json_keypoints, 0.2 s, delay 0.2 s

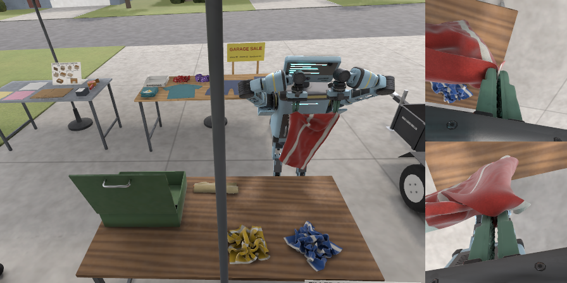R 323 -117 521, 14 0 -99, 1 -100 0, 6. L 323 119 525, 14 1 -99, 1 100 1, 2. Base. Camera 1730 -520 1265, -83 -6 -56, -4 100 -5
{"right": {"points": [306.9, -117.3, 639.6, 323.3, -104.4, 520.7, 323.6, -130.3, 520.8]}, "left": {"points": [306.6, 117.8, 643.7, 322.9, 130.3, 524.9, 322.8, 107.8, 524.7]}, "base": [0.0, 0.0, 0.000]}

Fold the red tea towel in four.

{"right": {"points": [274.7, -117.6, 584.1, 286.5, -106.0, 464.6, 286.7, -129.9, 464.7]}, "left": {"points": [274.3, 117.9, 587.6, 286.1, 128.9, 468.3, 285.9, 108.9, 468.1]}}
